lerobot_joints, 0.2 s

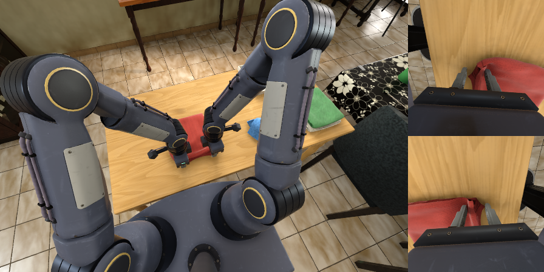R joints -5 39 2 132 -63 24 -23, 324 -160 25, 0 0 -100, -100 0 0, 43. L joints -34 54 5 116 -44 29 -11, 320 -25 25, 1 0 -100, 100 0 1, 42. Torso joints 510. Base. Camera 35 -22 725, 45 -16 -88, -33 -94 0
{"right_j1.pos": -4.7, "right_j2.pos": 38.9, "right_j3.pos": 1.9, "right_j4.pos": 131.6, "right_j5.pos": -62.7, "right_j6.pos": 24.2, "right_j7.pos": -22.7, "right_grip.pos": 39, "left_j1.pos": -34.1, "left_j2.pos": 53.8, "left_j3.pos": 4.7, "left_j4.pos": 116.4, "left_j5.pos": -43.7, "left_j6.pos": 29.5, "left_j7.pos": -10.9, "left_grip.pos": 38, "t1.pos": 509.7, "forward.pos": 0.0, "left.pos": 0.0, "turn_left.pos": 0.0}

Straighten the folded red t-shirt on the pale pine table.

{"right_j1.pos": -3.8, "right_j2.pos": 37.1, "right_j3.pos": 3.7, "right_j4.pos": 131.7, "right_j5.pos": -60.3, "right_j6.pos": 26.0, "right_j7.pos": -25.0, "right_grip.pos": 39, "left_j1.pos": -33.7, "left_j2.pos": 52.5, "left_j3.pos": 5.6, "left_j4.pos": 116.5, "left_j5.pos": -42.9, "left_j6.pos": 30.9, "left_j7.pos": -11.6, "left_grip.pos": 38, "t1.pos": 509.8, "forward.pos": 0.0, "left.pos": 0.0, "turn_left.pos": 0.0}
